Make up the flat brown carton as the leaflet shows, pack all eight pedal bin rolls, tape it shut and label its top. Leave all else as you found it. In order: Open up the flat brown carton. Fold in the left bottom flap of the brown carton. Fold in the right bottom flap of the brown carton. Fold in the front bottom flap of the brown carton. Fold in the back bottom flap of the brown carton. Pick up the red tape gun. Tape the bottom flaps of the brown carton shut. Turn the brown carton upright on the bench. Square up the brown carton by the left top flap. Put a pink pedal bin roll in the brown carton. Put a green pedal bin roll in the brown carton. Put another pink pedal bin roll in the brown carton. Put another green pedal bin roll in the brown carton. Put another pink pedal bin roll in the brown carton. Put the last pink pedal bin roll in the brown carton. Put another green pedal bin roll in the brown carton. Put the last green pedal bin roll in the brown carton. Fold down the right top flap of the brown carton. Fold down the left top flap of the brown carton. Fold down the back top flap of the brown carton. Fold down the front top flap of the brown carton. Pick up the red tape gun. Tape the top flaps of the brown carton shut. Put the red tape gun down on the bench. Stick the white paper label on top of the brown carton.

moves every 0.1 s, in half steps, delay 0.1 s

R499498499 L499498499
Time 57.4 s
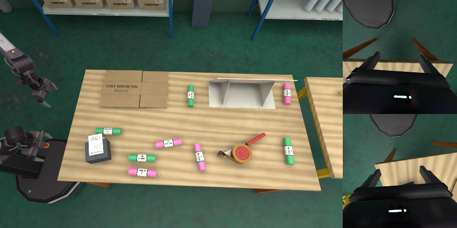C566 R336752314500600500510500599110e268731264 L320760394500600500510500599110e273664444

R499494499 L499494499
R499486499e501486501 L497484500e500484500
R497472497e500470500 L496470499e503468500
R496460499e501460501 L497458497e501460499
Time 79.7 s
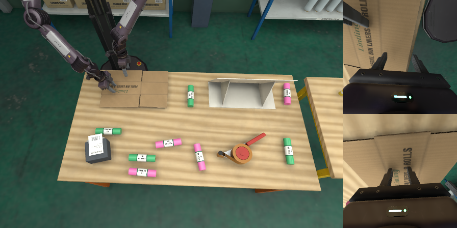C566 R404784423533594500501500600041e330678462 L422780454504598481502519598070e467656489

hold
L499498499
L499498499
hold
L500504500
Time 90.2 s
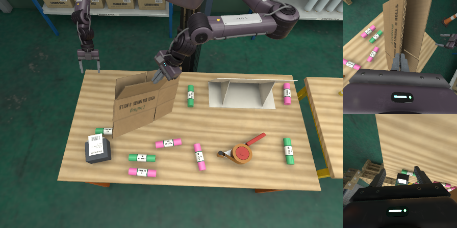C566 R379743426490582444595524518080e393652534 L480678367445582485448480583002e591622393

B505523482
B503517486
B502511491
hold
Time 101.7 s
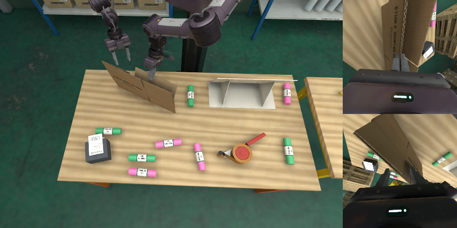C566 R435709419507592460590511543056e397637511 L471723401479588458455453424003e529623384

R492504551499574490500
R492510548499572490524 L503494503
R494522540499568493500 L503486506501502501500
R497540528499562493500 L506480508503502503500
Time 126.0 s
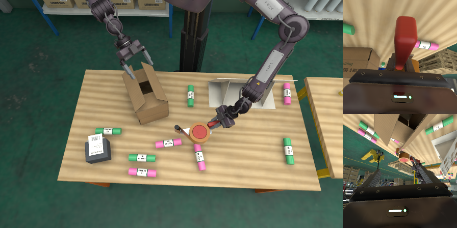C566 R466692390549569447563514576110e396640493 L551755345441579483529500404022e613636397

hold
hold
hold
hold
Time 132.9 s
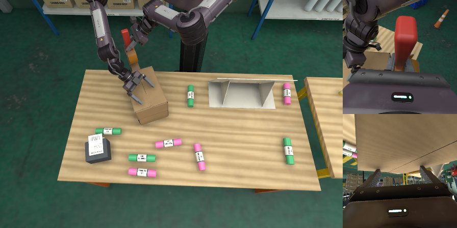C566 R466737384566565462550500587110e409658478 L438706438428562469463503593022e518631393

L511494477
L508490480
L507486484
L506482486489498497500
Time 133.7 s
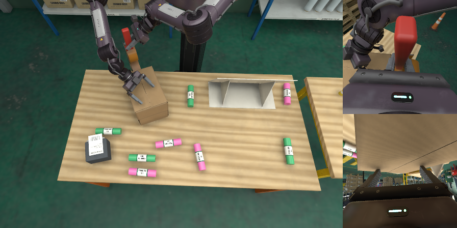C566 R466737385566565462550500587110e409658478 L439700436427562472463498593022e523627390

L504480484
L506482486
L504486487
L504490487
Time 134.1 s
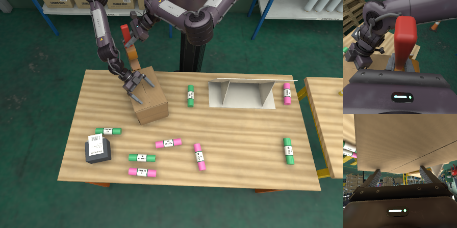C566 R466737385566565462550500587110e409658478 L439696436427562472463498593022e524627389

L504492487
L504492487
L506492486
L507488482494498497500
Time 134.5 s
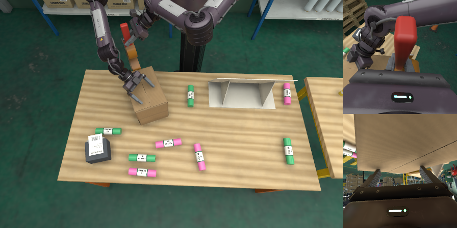C566 R466737385566565462550500587110e409658478 L439694436427562472463499593022e524628389

L508482477499498499500
L508480477500500500500
L510480479501500501500
L510486482507500504500
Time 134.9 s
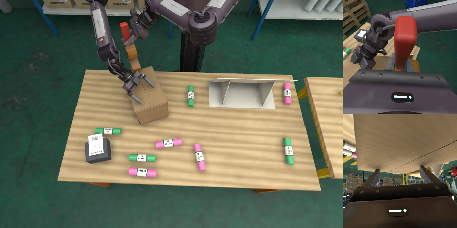C566 R466737384566565462550500587110e409658478 L440690433427562472462498593022e527626387

L508490483511500506500
L511496480511500506500
L513500479511500506500
L513504479510500504500
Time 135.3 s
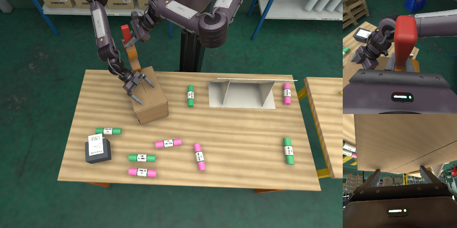C566 R466737384566565462550500587110e408658478 L442689429425561476463490592022e536623383

L511506480508500503500
L507502487
hold
hold
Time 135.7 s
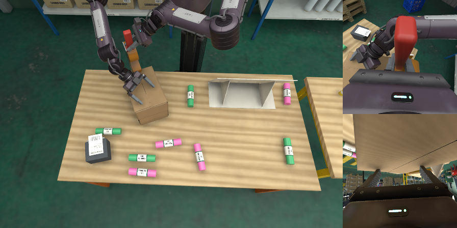C566 R466737384566565462550500587110e408658478 L444690425423561479463484592022e543622380

hold
R493500507503500506460
R482480510504494507460
R458476520503478508460
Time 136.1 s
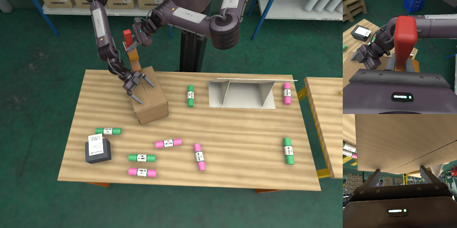C566 R465737385565566463549500587110e408657479 L444690425423561479463485592022e543622380

R429486537503462511500
R417498547504456513460
R420502544504456510467 L503502503
R448522530504472507500 L506504494501500501500
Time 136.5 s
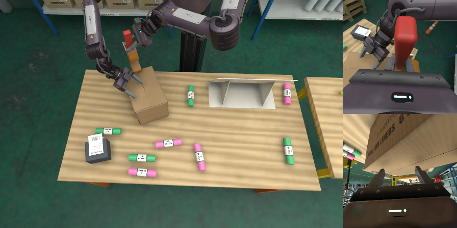C566 R451734392567572481527501596079e406648474 L444690424423561479463484592022e543622380

R480538511501488504500 L510504484506500503500
R499532504 L513506482506500503500
L513506479504500501500
L514508463508500503500
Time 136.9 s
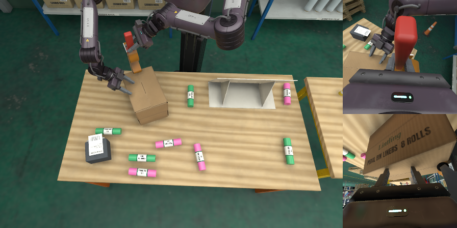C566 R444737395567573490514501599060e409645467 L445689422422560481463481591022e548622379

L517508449513500504500e566492493
L521510442513500504500
L524510442511500506500
L524510442510500504500
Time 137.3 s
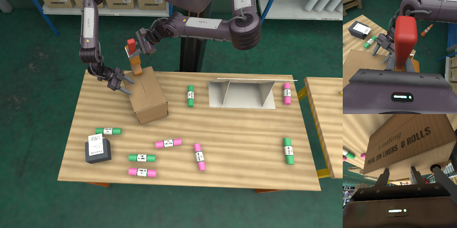C566 R444737395568573490514500599060e410646467 L448690414420559487464471589022e561621377

L522512443510500504500
L521512445510500504500
L524514445508500503500
L524514445508500503500
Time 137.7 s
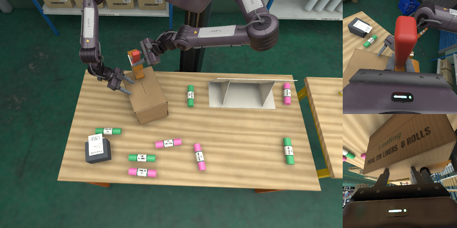C566 R444737395568573490514500599060e410646467 L453691402417556493466460585022e575622378

L524514445508498503500
L522514443507498501500e527500507
L521514445506500503500e523498506
L522516443506500503500
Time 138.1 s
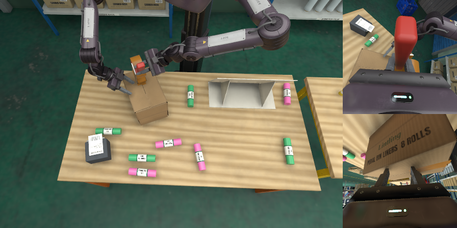C566 R444737395568573490514500599060e410646467 L458692391416554499467451581022e584623380

L522516443507500501500
L522516443507500501500
L521516445507498501500
L522516446504498501500
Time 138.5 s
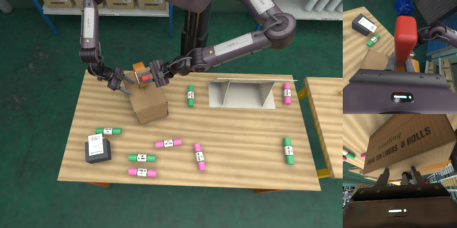C566 R444737395568573490514500599060e410646467 L462694379413550504470442576022e590625382

L521516445504500501500
L521518445506500500500
L521518445504498501500
L524518445504498501500
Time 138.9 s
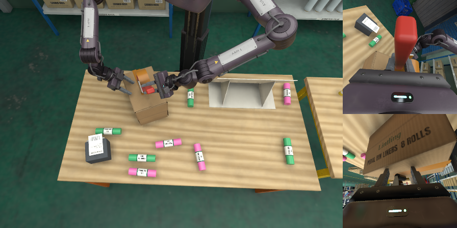C566 R444737395568573490514500599060e410646467 L467696368412546508472435571022e592627383

L522518446503500500500
L521518445503500500500
L521518445503498500500
L521518445503498500500
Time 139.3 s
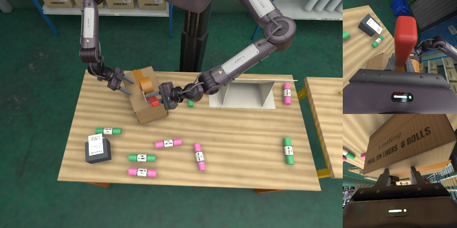C566 R444737395568573490514500599060e410646467 L471698356410542512475428565022e591629383

L521518445501500499500
L521518445500500500500
L521520448500498500500
L517518455499498499500
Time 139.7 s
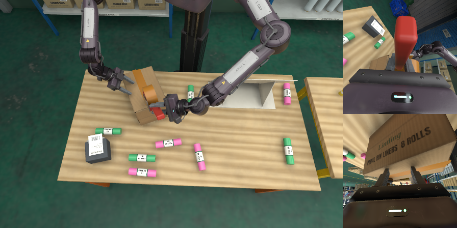C566 R444737395567573490514500599060e410646467 L476700345409539515477423560022e589633382

L514514463497498497500
L510502473497500497500
L508492477497500497500
L507496476500500500500
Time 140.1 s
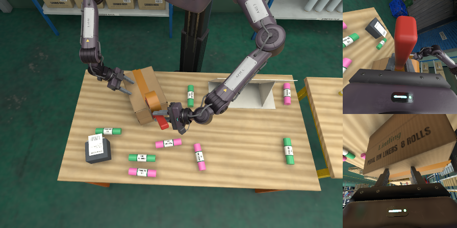C566 R444737395568573490514500599060e410646467 L479702337409537516478420556022e586635382

L507504473504500504500
L508512475507498504500
L507516479508498503500
L506522486508500503500
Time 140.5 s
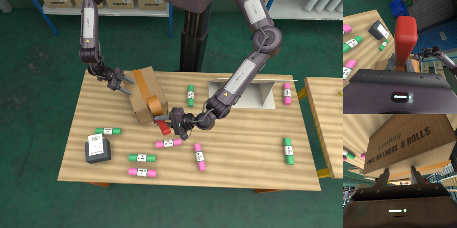C566 R444737395568573490514500599060e409646467 L481703332408537516478420556022e584637381

L504528490510500504500
L503528492510500504500
L501526493508500503500
L499516501
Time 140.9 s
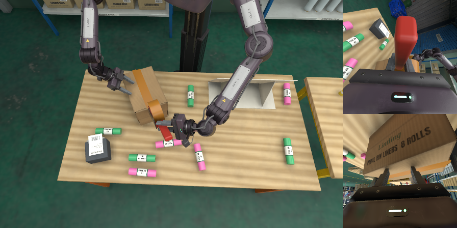C566 R444737395567573490514500599060e409645467 L483709329408534518480416551022e579644382

L494504511
L493496518
L492492520503500503500
L493492518
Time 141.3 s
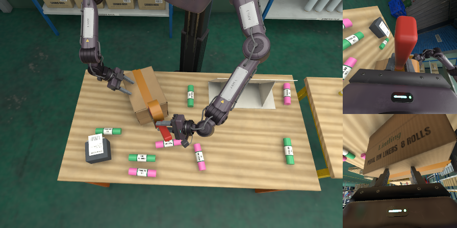C566 R443737395567573490514500599060e409645467 L482711330408533518479416550022e579645382

L492494517
L490498516
L492502514
L492508514
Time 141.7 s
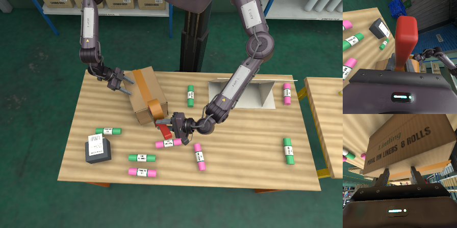C566 R443737395567573490514500599060e409645467 L482710331407534517479417552022e581644382

L492516514
L492512514
hold
hold
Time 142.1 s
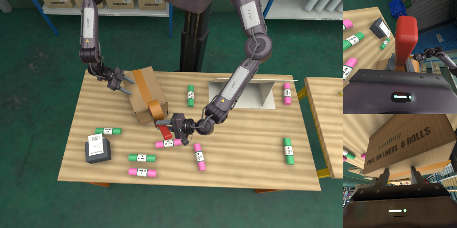C566 R443737395567573490514500599060e409645468 L482712331407534517480417552022e580645382

L493510513
L493518513
L493522513
L493522513
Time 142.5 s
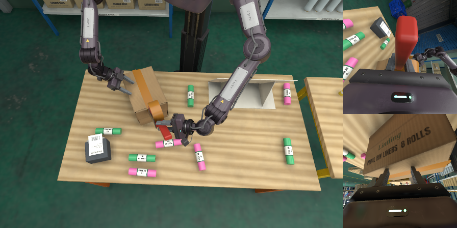C566 R443737395567573490514500599060e409645467 L482714331407534517480417552022e579646382

L492524514
L492522514507500501500
L489504520499500499500
L486486525491500494500
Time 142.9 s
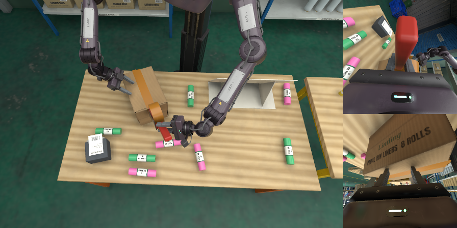C566 R443737395567573490514500599060e409645468 L482719331408534517479417552022e576649383

L486476528487502493500
L487476527486502494500e516456493
L487476527486500494500
L487476527486500494500
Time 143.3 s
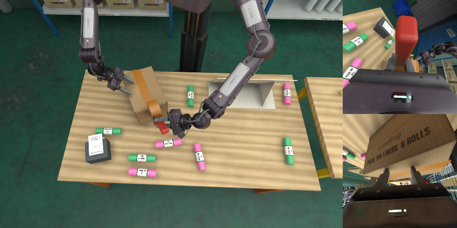C566 R443737395567573490514500599060e409645467 L480715336410542512474427563022e582640381

L486474531484500493500
L487476533486500494500
L490484524493500499500
L493494516501500501500
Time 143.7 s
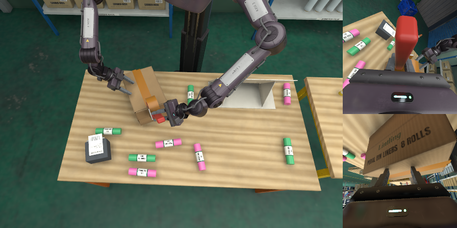C566 R443737395567573490514500599060e409645467 L477711342413549504470441574022e586631381

L494496511
L493498513506500503500
L494498511
L496498507
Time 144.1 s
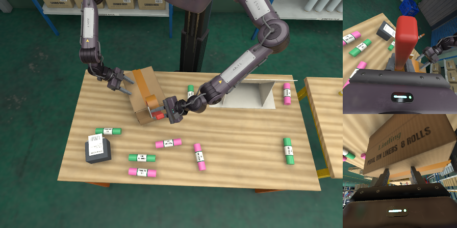C566 R443737395567573490514500599060e409645467 L477710344414551502469444577022e587629381

L504496490
L511492472
L517490455
L517492455
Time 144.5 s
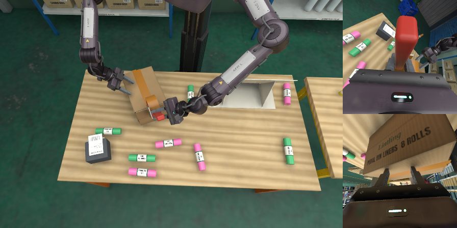C566 R443737395567573490514500599060e410645467 L478709341413550504470441575022e587630381

L510494473
hold
hold
L500498500
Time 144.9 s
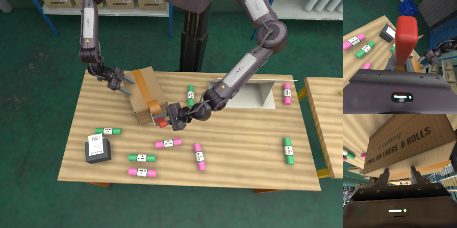C566 R443737395567573490514500599060e409645467 L480708335413550504470441575022e586630381

hold
L501500499
L500500497
hold
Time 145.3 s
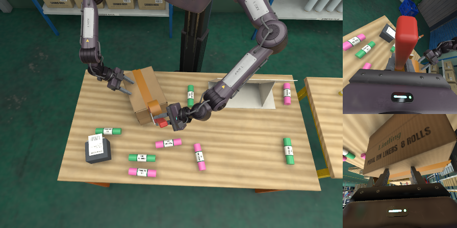C566 R443737395567573490514500599060e410645467 L480708335413550503469441575022e586630381

hold
hold
R506490506500500503540 L507470482
R504452507500504500540e473474524 L521446462499502496500
R497402508494516489540e451466564 L551450463480502480500
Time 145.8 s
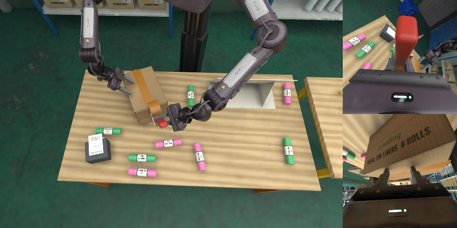C566 R444736396567574491514500599060e409645468 L481706333413550504470441575022e586629381

R487374524489526477540 L582474483462502465500e541448515
R469376548486530472540 L599500500455508455500e541466518
R452392565487530470537 L603524504457514449500e531488514
R437414572489530469500 L600540498462518448500e513502507
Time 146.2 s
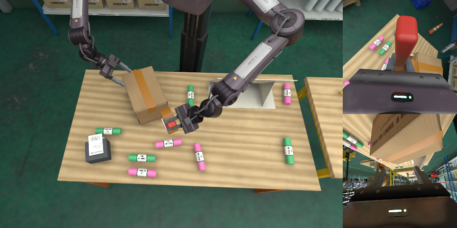C566 R440713399573563474531503595087e396640491 L496701326428569491461471588022e595619384

R428436575490528468500 L599550494466522446500e506502503
R434456570490522470500 L599552494470528445500e500498500
R448472558493516476500 L599550497474530444500e493506496
R472486537496510487500 L602548500476534442500e491512494
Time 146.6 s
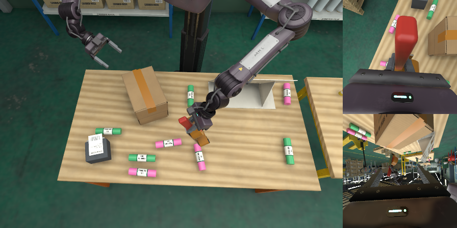C566 R426697416578543454550502586100e394637519 L518711325459588478475512596022e599618386

L603546501479536442500e491514494
Re499506493 L602548500484536442500e483514492
L598550498487538442500e477516486
L593556500491540441500e472522483
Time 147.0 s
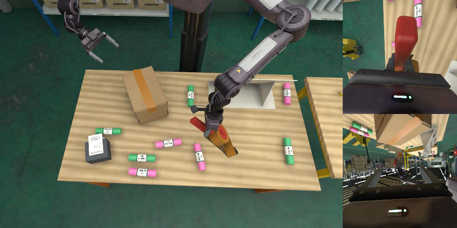C566 R422696420578538450554500584110e395636525 L540722324492595469511532594022e599620386

L586562501494540441500
L582566503497540441500
L575566501498540442500
L565566500500538443500e439552482
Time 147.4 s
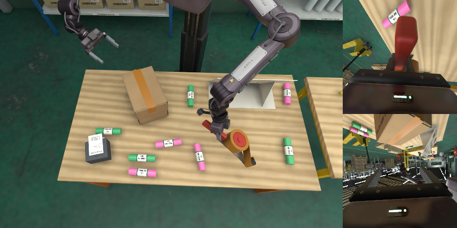C566 R422696420578538450554500584110e395636525 L559735323522590462552522583022e592625383

L552560501501532450500e438556486
L530536504501518470500
L508508503500506489500
hold
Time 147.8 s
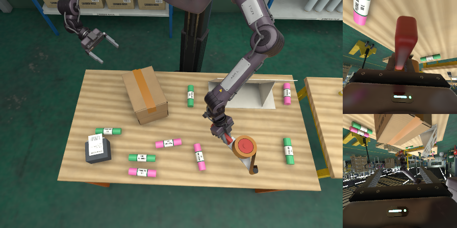C566 R422696420578538450554500584110e395636525 L570748323540580456573501568022e583633380

hold
hold
hold
L503496506
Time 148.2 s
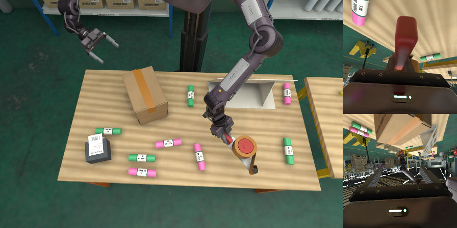C566 R422696420578538450554500584110e395636525 L570748323541580456574500568022e582633380

R503498503 L503496508
R503498503
hold
hold
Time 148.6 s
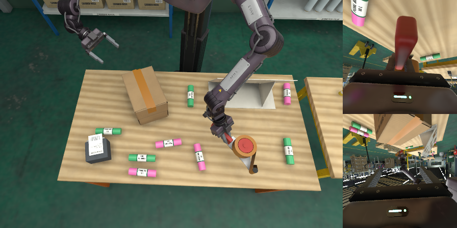C566 R423696420578538450554500584110e395636525 L570748324541580456574500568022e583633380

hold
R501506501e499510493 L501502501e490512499
R501520501e499524493 L501516501e490526499
R501534504e499540493 L500532503e492540497
R500544503e500548492 L500542503497500497500e490550499
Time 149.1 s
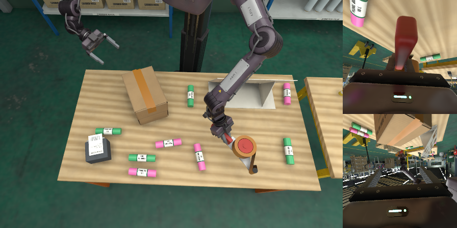C566 R423698420578538450554500584110e395638525 L571750324541580456573500568022e582635380

R500554503e500548489 L500550503e484554499
R501546504e499544490 L501542501497500497500e487546499
R501534504e499538493 L500532503e493538499
R501530504e499536493 L500526503e494534497
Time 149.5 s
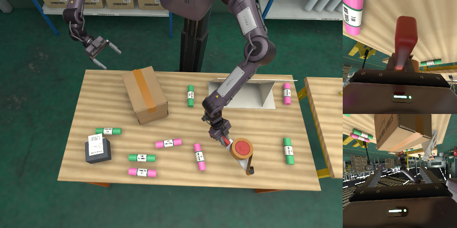C566 R423709420578538450554500584110e395648524 L571761324541579455573500568022e581646380

R500532503e499538493 L501528504e493536499
R501532501e499538493 L501528501497500497500e494536497
R501524501e499538496 L501522501e499534499
R500510503 L500508503
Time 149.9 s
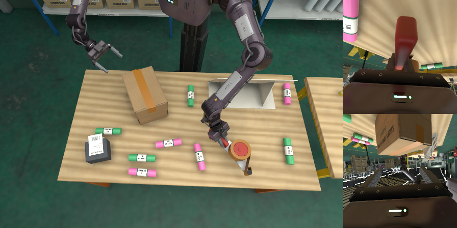C566 R423717420578538450554500584110e395656524 L571768324541579455574500568022e582654380

hold
R501498504499500499500
hold
hold
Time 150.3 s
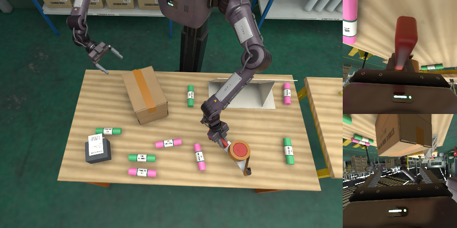C566 R423718420578537450554500584110e395658525 L570770324542579455574500568022e582656380

R504532507 L500512500
R507566513 L500532500
R510594518 L499546501
R510608521 L499550501
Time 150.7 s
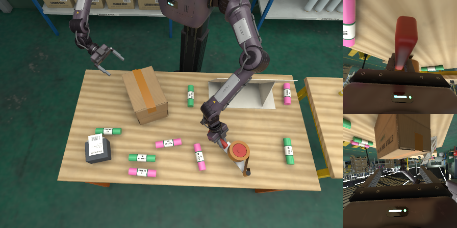C566 R423725421578537450554500584110e395661524 L570774324542579455574500568022e580658380

R510598521 L500542503
R509576517501502501500 L501530504
R506540511 L503514503
R503512506
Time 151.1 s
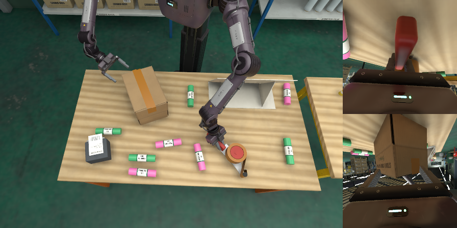C566 R425746424578537450554500584110e396669519 L570784323542579455574500568022e575666381

hold
hold
hold
hold
hold
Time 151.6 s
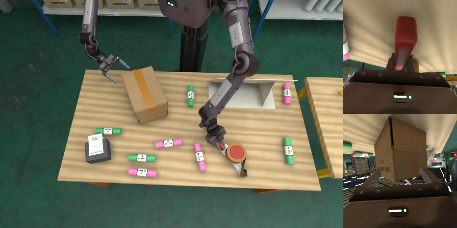C566 R425748425578538449555500584110e397669519 L570784323542579454574500568022e574666381

R501496501
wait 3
L501502501500500500540
L501502501500500500540
L501502501500500500540
